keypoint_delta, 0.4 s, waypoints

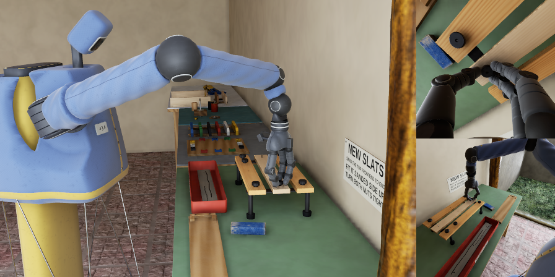R 232 512 1531, 0 100 1, 66 -1 75, 16, tips 0 -20 176, 15 19 178, -15 18 178. Base. Camera 650, -1 23 97, 100 3 0

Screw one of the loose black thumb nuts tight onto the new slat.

R500499502502501523497501475t500511496i500490496m500492497 B500500500
